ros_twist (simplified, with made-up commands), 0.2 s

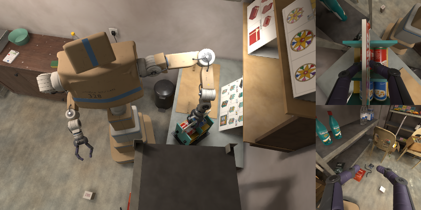R 333 -250 994, 85 11 -52, 17 -98 6, 40, tips 0 -29 146, 0 28 147. L 279 489 1084, 21 -27 -94, -88 -47 -6, 0, tips 0 8 145, 0 -8 146. Base. Camera 668 201 2306, -43 7 -90, 19 98 -1

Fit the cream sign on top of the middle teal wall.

right_twist: {linear: {x: 0.000, y: 0.000, z: 0.000}, angular: {x: 0.00, y: 0.00, z: 0.00}}
right_gripper: {position: 0.040}
right_thumb: {thumb_x: 0.000, thumb_y: 0.000, thumb_z: 0.000}
right_index: {index_x: 0.000, index_y: 0.000, index_z: 0.000}
left_twist: {linear: {x: -0.007, y: -0.002, z: -0.014}, angular: {x: 0.07, y: 0.03, z: -0.07}}
left_gripper: {position: 0.000}
left_thumb: {thumb_x: 0.000, thumb_y: 0.000, thumb_z: 0.000}
left_index: {index_x: 0.000, index_y: 0.000, index_z: 0.000}
cmd_vel: {linear: {x: 0.000, y: 0.000}, angular: {z: 0.00}}
